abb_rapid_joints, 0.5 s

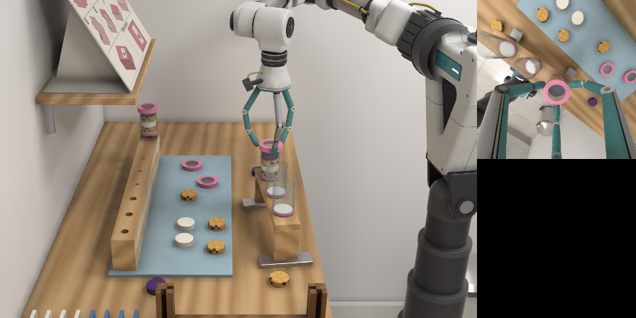R joints 113 62 -111 123 -82 84 -36, 380 -215 196, 0 0 -100, 6 -100 0, 53, tips 0 -33 199, 29 17 199, -29 17 199. Torso joints 413. Base. Camera 685 1235 868, -14 -89 -43, -99 15 1
MoveAbsJ [113.4,62.2,-110.8,122.5,-81.7,84.1,-35.6], vmax, fine, tool0;
g_MoveTo 53.4;
Set_thumb [0.0,-32.5,199.2];
Set_index [28.7,16.8,198.9];
Set_middle [-29.1,16.7,199.4];
Set_torso [413.3];
Set_base [0.0,0.0,0.0];

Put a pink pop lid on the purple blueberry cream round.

MoveAbsJ [112.7,62.3,-111.1,122.7,-82.6,83.5,-35.5], vmax, fine, tool0;
g_MoveTo 38.8;
Set_thumb [0.0,-25.0,197.7];
Set_index [18.9,10.7,196.3];
Set_middle [-19.6,10.2,197.2];
Set_base [0.1,0.0,0.0];
